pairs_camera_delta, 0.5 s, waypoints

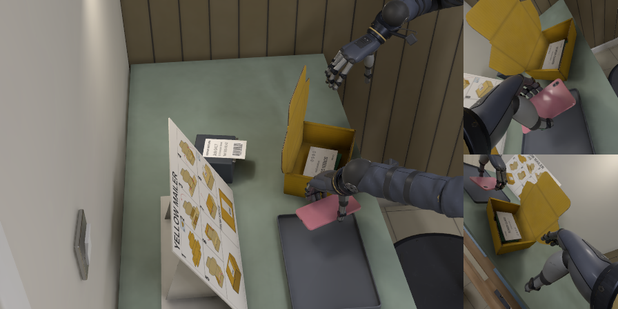R 337 -203 1826, -14 80 58, -87 18 -46, 96, tips 15 -12 123, 21 106 124, 4 107 125, -13 107 122, -28 105 102. L 242 124 1577, 1 75 66, 42 60 -68, 67, tips 15 -5 125, 21 -87 126, 4 -87 125, -13 -85 122, -27 -85 109. Base. Camera 2017, -1 -76 -65

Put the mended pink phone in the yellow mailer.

R: position x=+0 y=+0 z=+0 thumb thumb_x=+0 thumb_y=+0 thumb_z=+0 index index_x=+0 index_y=+0 index_z=+0 middle middle_x=+0 middle_y=+0 middle_z=+0 ring ring_x=+0 ring_y=+0 ring_z=+0 little little_x=+0 little_y=+0 little_z=+0 | L: position x=-1 y=-77 z=+32 rotation rx=-0.6 ry=-21.4 rz=-18.5 grip=-15 thumb thumb_x=+0 thumb_y=-18 thumb_z=-1 index index_x=+0 index_y=+9 index_z=+0 middle middle_x=+0 middle_y=+6 middle_z=-1 ring ring_x=+0 ring_y=+2 ring_z=+0 little little_x=+0 little_y=+0 little_z=+0 | base forward=+0 left=+0 turn_left=+0.0
